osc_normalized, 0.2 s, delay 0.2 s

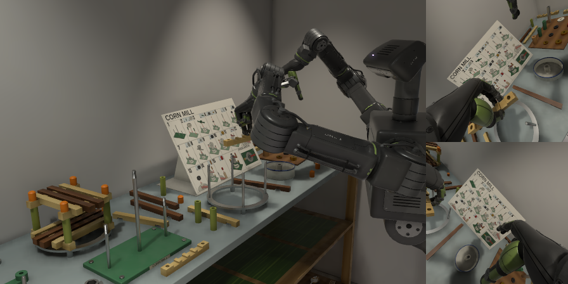R 383 -294 304, -1 0 -100, 99 -11 -1, 96, tips 15 -12 123, 23 106 124, 6 106 125, -10 40 67, -21 39 60. L 454 -65 217, 0 1 -100, -74 67 1, 14, tips 15 -32 124, 24 -62 125, 6 -60 126, -10 -43 56, -22 -42 50. Base. Camera 197 1220 545, 28 -92 -26, -96 -28 -2

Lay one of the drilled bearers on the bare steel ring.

[-0.001, 0.002, 0.001, 0.000, 0.000, 0.000, -1.00, 0.000, 0.000, 0.000, 0.000, 0.000, 0.000, 0.000, 0.000, 0.000, 0.000, 0.000, 0.000, 0.000, 0.000, 0.000, -0.108, 0.149, -0.121, -0.001, 0.000, 0.285, 0.99, 0.000, 0.000, 0.000, 0.000, 0.000, 0.000, 0.000, 0.000, 0.000, 0.000, 0.000, 0.000, 0.000, 0.000, 0.000, 0.000, 0.000, 0.000]
